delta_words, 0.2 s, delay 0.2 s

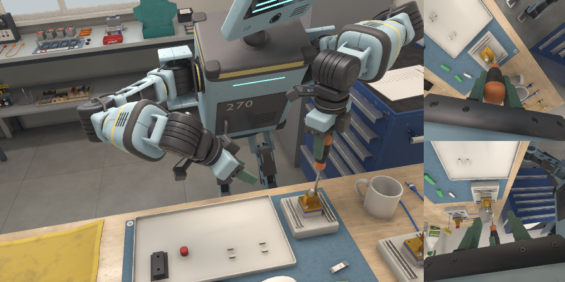R 40 514 544, 60 75 28, -42 0 91, 50. L 229 504 594, 1 100 0, 71 -1 70, 29. Base. Camera 740, -4 61 79, 100 7 0

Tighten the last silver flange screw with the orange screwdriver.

R right 0 L left 3 down 3 cw 55 close 28 B500500500
